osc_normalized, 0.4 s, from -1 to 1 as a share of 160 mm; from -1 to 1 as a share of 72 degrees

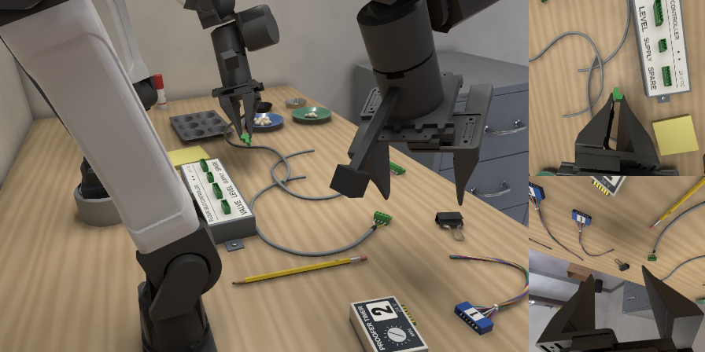R 337 -316 878, 44 11 -89, -59 78 -19, 75. L 243 42 839, 5 -40 -92, -91 36 -21, 14. Camera 59 -631 1103, 27 85 -45, 94 -33 -5

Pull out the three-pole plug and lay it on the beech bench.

[0.000, 0.000, 0.000, 0.000, 0.000, 0.000, -1.00, -0.005, -0.035, -0.297, -0.066, 0.019, 0.010, 0.90]
